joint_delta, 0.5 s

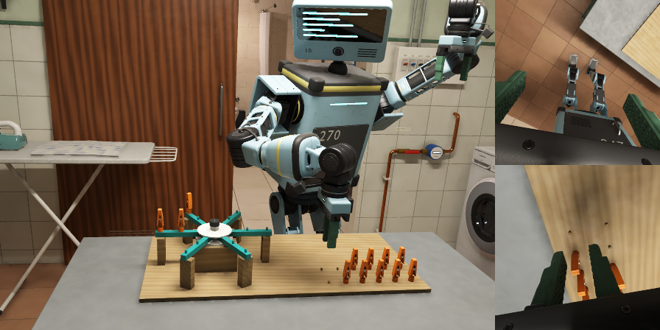R joints 82 49 -62 75 -106 98 134, 545 -396 986, -1 0 -100, -93 36 1, 27. L joints 143 28 -85 82 124 -116 63, 404 154 1373, 0 0 -100, 0 -100 0, 110. Torso joints 494. Base. Camera 1293 -1052 1445, -84 47 -27, 47 88 4

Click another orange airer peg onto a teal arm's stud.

R501415482418469468503500 B500500500
